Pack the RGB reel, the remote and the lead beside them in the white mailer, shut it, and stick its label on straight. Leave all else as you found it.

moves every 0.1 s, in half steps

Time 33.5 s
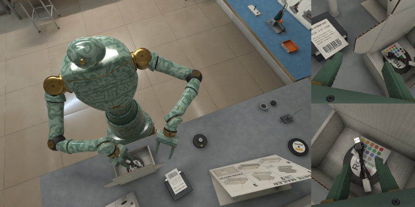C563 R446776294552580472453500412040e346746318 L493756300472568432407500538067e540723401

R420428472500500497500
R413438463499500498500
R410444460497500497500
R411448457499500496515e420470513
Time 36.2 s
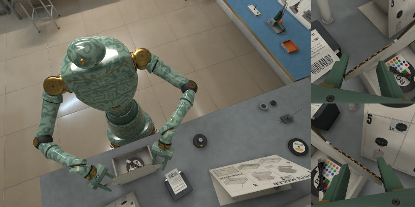C563 R429765265565568466453500411047e331742319 L486763285473568432407500537048e533728388

R496500508500512500494 L498500510500488500493
R494500508500516500500 L500500510500482500500
R494500508500520500490 L499502511500480500491
R493502511500524500490 L497502513500476500500
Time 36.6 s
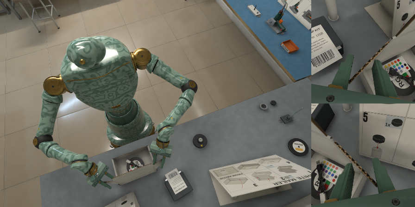C563 R428765266561568459444500417033e330743320 L486763287481568430404500527033e533729388

R496502514500526500495 L493504513500474500494
R497504515500528500500 L491504515500474500500
R498504517500528500493 L490504513500472500494
R501504517500528500495 L486504511500470500496
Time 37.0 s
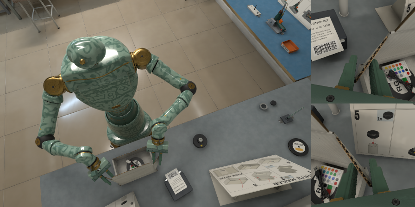C563 R427765269552568448429500429022e332746321 L485764290494568427400500508022e532731387

R503504516500530500497 L486504509500470500497
R508504516500530500500 L484504508500472500500
R510504518500530500496 L482502507500472500492
R510504515500528500500 L483502504500472500500
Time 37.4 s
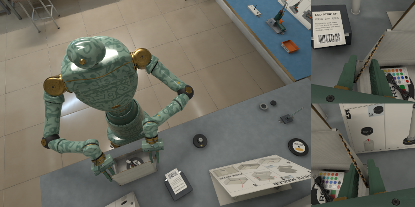C563 R428766272540568438416500446016e338750322 L482764292509568428401500487023e528734383

R511502514500526500497 L483502501499472498490
R512502511500526500500 L483502498499474498500
R512502508500524500500 L486502499500478500500
R511502507500520500500 L489502499500480500500
